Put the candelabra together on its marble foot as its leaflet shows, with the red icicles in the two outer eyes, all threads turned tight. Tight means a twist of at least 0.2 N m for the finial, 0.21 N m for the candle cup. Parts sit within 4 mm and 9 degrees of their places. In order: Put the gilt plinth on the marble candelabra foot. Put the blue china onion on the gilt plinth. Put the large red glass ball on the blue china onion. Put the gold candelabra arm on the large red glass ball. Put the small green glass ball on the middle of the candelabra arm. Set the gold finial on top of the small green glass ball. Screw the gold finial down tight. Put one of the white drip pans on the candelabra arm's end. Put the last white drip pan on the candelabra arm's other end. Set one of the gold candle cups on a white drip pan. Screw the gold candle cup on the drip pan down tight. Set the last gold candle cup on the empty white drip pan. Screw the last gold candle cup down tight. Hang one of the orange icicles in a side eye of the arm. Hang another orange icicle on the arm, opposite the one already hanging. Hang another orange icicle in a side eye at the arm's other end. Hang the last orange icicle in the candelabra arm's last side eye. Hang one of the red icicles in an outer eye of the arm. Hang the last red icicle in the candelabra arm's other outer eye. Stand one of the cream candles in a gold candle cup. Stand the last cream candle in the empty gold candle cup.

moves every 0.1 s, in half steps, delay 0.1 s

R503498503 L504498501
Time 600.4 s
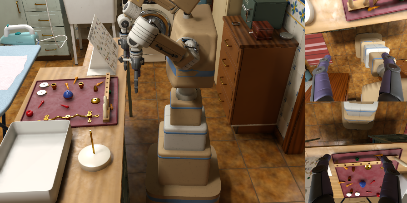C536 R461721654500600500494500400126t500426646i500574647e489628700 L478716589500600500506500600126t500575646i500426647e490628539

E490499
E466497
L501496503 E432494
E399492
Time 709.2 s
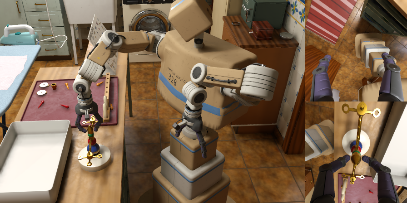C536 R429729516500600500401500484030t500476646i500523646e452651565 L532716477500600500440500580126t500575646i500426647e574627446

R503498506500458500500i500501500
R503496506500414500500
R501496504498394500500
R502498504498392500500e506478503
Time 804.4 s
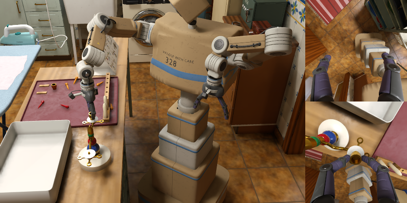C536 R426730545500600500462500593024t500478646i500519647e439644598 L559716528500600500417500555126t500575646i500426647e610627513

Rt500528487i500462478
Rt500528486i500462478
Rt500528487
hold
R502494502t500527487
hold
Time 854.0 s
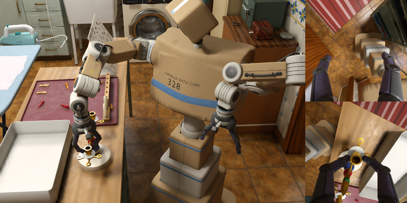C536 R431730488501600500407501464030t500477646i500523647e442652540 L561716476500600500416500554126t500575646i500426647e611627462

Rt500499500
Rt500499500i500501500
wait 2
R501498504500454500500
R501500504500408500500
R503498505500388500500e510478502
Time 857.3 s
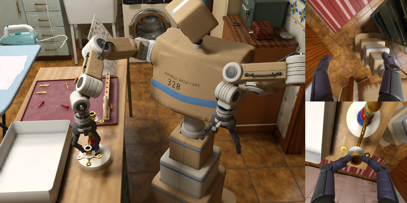C536 R431731488500600500597500523022t500480645i500519646e443647541 L561716476500600500416500554126t500575646i500426647e611627462

R501496504500582500500
R501496504500584500500e504510493
R501496504500582500500e508500494
R501496504500582500500
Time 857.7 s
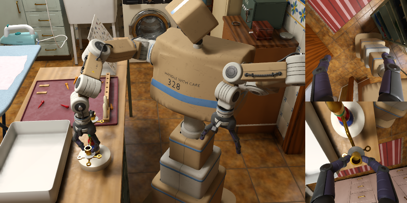C536 R431731488500600500593500464022t500480645i500519646e442650541 L561716476500600500416500554126t500575646i500426647e611627462

R501496504500582502500e508502492
R501496504500578500500e507496495
R501496504500562500500
R501496504500554500500
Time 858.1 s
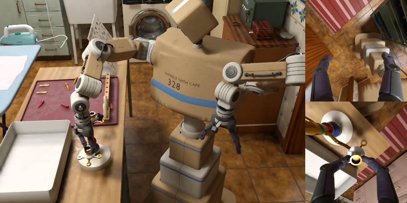C536 R431731488500600500554500416022t500480645i500519646e442649541 L561716476500600500416500554126t500575646i500426647e611627462

R501496504500550500500e505502495
R501496504500552500500
R501496504500552500500
R501496504500552500500e505502495
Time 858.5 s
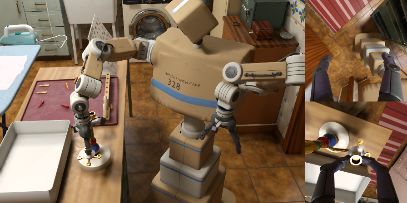C536 R431731488500600500520500402022t500480645i500519646e442650540 L561716476500600500416500554126t500575646i500426647e611627462

R503496505500550500500
R503496505500540500500
hold
hold
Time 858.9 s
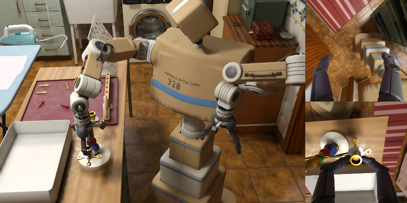C536 R431731488500600500488500401022t500480645i500519646e442650541 L561716476500600500416500554126t500575646i500426647e611627462

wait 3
R503494505
hold
R503494505
R503494505500502500500
hold
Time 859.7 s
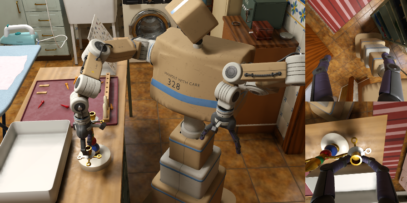C536 R431731488500600500489500401022t500480645i500519646e442650541 L561716476500600500416500554126t500575646i500426647e611627462

R503494505500504500500
R503494505500516500500
R503494505502528500500e509498496
R503494505502536500500
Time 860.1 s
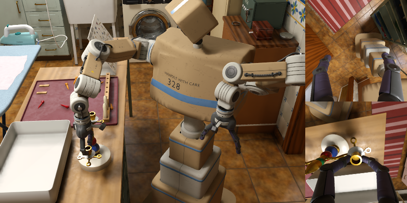C536 R431731488501600500478500403022t500480645i500519646e442650541 L561716476500600500416500554126t500575646i500426647e611627462

R503494505500538500500
R503494505500540500500
R503494505500536500500e507498495
R503494505500524500500
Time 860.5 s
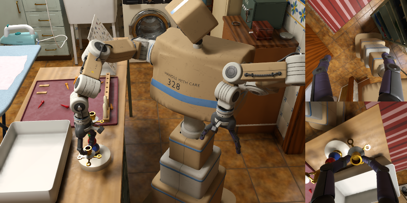C536 R431731488500600500455501411022t500480645i500519646e442650540 L560716476500600500416500554126t500575646i500426647e611627462

hold
hold
R503494505500502500500
R503494505500516500500
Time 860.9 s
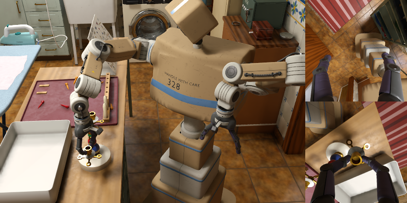C536 R431731488501600500449500414022t500480645i500519646e442649541 L561716476500600500416500554126t500575646i500426647e611627462

R503494505500530500500
R503494505502538500500
R503494505502536500500e510498494
R503494505500524500500
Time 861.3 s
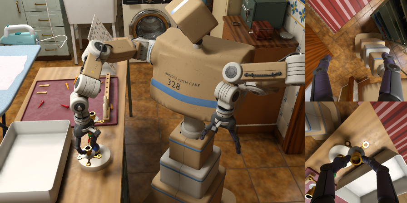C536 R431731488500600501433501426022t500480645i500519646e442650540 L561716476500600500416500554126t500575646i500426647e611627462

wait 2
Rt500520492i500470486
Rt500507498i500489497
Rt500499500i500501500
Rt500497500i500503500
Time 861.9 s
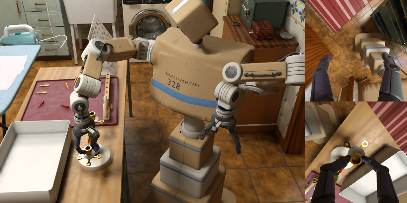C536 R431730488500600500428500431024t500480646i500520647e442649541 L561716476500600500416500554126t500575646i500426647e611627462

Rt500495500i500504500
Rt500493500i500506499
Rt500495500i500506499
Ri500504500
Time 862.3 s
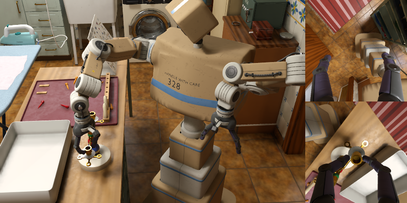C536 R431730488500600500428500431033t500475646i500524647e442649541 L561716476500600500416500554126t500575646i500426647e611627462

R501498504500494500500i500501500
R501498504500468500500
R503498505500440500500
R503496505500426500500
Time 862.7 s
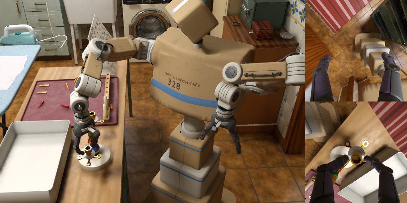C536 R431730488500600500434501425039t500472646i500528646e442649541 L561716476500600500416500554126t500575646i500426647e611627462

R501496504500424500500
R502498502498424500500
R502494502498426500500
R501476504500454500500
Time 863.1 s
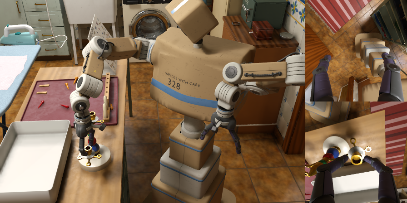C536 R431730488500600500483500402039t500472646i500528646e443646541 L561716476500600500416500554126t500575646i500426647e611627462

R502456509500484498500t500504500i500496500
R507448534499506485500
R511452568500518471500i500496500
R516468600497526456500t500499500i500499500
